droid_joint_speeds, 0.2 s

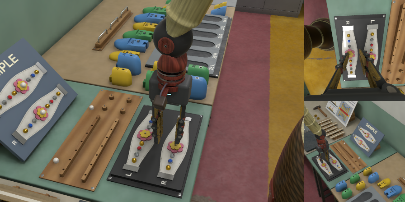R joints 10 9 44 104 0 22 83, 465 -79 65, 1 0 -100, 100 -5 1, 38. Torso joints 257. Camera 362 523 651, 19 -77 -62, -97 -23 0

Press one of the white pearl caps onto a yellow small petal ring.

[-0.19, 0.28, -0.13, -0.37, -0.01, 0.22, 0.20, 0.81, 0.000]
